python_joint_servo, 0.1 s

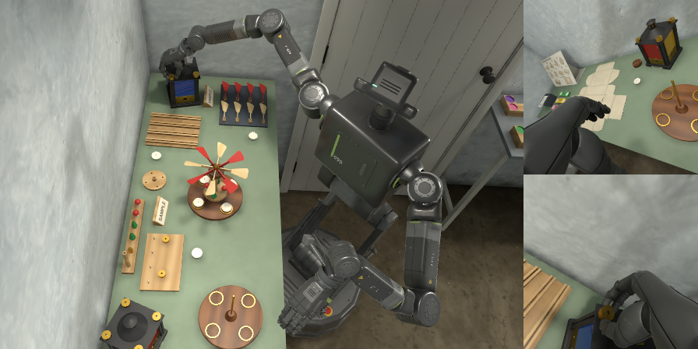R joints 63 113 -96 69 116 -28 -6, 159 -826 176, 0 -1 -100, 69 -73 0, 16, tips 14 31 124, 24 63 125, 6 62 125, -10 41 58, -22 41 52. L joints 56 40 -37 116 44 -102 45, 483 203 287, 0 0 -100, -100 0 0, 96, tips 15 12 123, 21 -106 124, 4 -106 125, -13 -107 122, -28 -104 102. Torso joints 362. Base. Camera 939 374 1521, -45 -37 -81, -74 67 10
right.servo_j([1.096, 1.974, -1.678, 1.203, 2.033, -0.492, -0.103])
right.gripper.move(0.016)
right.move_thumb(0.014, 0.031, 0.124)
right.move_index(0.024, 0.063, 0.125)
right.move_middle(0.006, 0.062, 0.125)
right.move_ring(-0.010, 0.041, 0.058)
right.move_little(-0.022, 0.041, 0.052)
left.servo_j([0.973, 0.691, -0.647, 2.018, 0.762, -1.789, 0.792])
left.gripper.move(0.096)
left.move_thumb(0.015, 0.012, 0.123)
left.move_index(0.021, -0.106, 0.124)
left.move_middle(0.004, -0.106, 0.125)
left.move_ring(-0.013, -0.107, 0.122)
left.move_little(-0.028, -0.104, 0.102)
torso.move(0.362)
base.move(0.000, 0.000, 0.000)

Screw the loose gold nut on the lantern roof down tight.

right.servo_j([0.763, 1.980, -1.528, 1.290, 1.804, -0.392, 0.465])
right.gripper.move(0.002)
right.move_thumb(0.017, 0.038, 0.122)
right.move_index(0.023, 0.058, 0.124)
right.move_middle(0.006, 0.058, 0.123)
right.move_ring(-0.010, 0.042, 0.056)
right.move_little(-0.022, 0.042, 0.051)
